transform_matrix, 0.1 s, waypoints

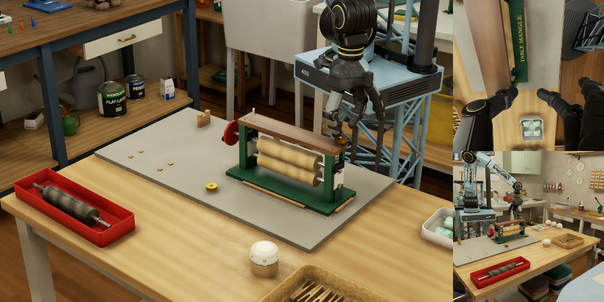R 397 378 201, 0 0 -100, -98 -18 0, 37, tips 0 -33 176, 30 103 172, 0 27 177, -30 103 172. Base. Camera 1442 1500 936, -47 -75 -47, -84 54 -2
matrix: 0.184 -0.983 0.003 0.397 -0.983 -0.184 -0.004 0.378 0.004 -0.003 -1.000 0.201; gripper: 0.037; thumb: 0.000 -0.033 0.176; index: 0.030 0.103 0.172; middle: 0.000 0.027 0.177; ring: -0.030 0.103 0.172
base: 0.000 0.000 0.000

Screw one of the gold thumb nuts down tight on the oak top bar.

matrix: 0.203 -0.979 -0.001 0.388 -0.979 -0.203 -0.004 0.409 0.004 0.002 -1.000 0.200; gripper: 0.032; thumb: 0.000 -0.029 0.175; index: 0.030 0.102 0.173; middle: 0.000 0.026 0.177; ring: -0.030 0.102 0.172
base: 0.000 0.000 0.001
